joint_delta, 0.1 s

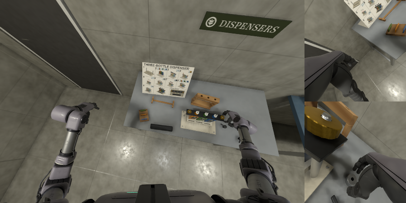R joints 2 41 53 63 -30 -25, 388 -644 33, 0 0 -100, 98 -21 0, 48, tips 15 15 124, 23 78 125, 5 78 125, -11 40 66, -27 37 60. L joints -6 35 122 29 -88 -2, 394 405 240, -22 22 -95, -92 26 28, 96, tips 15 12 123, 26 -105 124, 5 -106 125, -16 -106 122, -40 -102 103. Torso joints 729. Base. Camera 216 -1 916, 36 -1 -93, -3 -100 0

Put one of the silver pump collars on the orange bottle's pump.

R534486442530506436495t500505500i500497500m500496500r500501499l500500500 B500500500
